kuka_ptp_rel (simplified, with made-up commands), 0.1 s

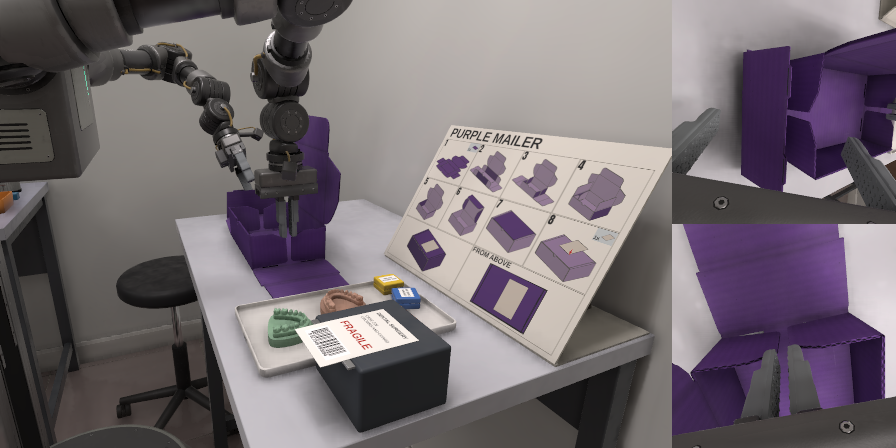R joints 105 14 -121 113 -59 3 95, 457 -124 71, 1 1 -100, -100 0 -1, 9. L joints 98 52 -118 129 -31 -13 -30, 452 168 103, 25 -57 -78, -18 -82 54, 110. Torso joints 705. Base. Camera 221 -893 330, 39 87 -29, 92 -40 0

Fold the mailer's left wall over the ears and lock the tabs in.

R: PTP_REL {A1 0.07, A2 -0.39, A3 0.06, A4 0.05, A5 -0.26, A6 -0.10, A7 0.63}
R: GRIP(6.3)
L: PTP_REL {A1 -0.99, A2 -1.39, A3 -0.08, A4 -0.41, A5 -0.14, A6 -0.87, A7 0.74}
